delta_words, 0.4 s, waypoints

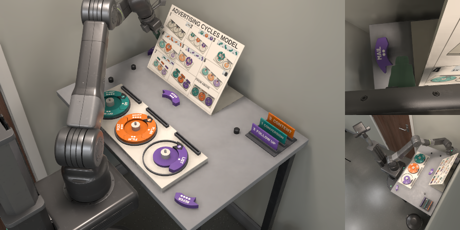R -66 924 1512, 31 91 26, 63 0 -77, 0. Base. Camera 1040, 0 68 73, 100 0 0

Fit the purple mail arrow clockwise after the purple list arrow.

R left 30 down 24 away 35 tipnear 5 ccw 10 tipleft 5 open 40 B500500500
